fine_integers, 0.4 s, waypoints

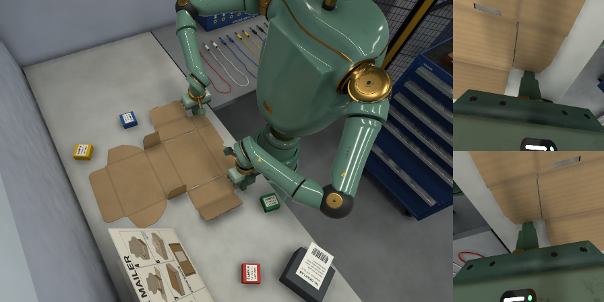R 357 -202 14, 0 -15 -99, 100 1 0, 0. L 350 193 14, -1 14 -99, -100 -2 1, 0. Base. Camera 697 507 945, -33 -43 -84, -87 48 10
35698,-20218,1376,21331,21562,-1665,0,35010,19327,1375,-21664,21352,1665,0,0,0,0

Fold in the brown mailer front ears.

35626,-19271,3197,21359,21768,-1335,0,34923,18374,3171,-21806,21514,1366,0,8,-4,1
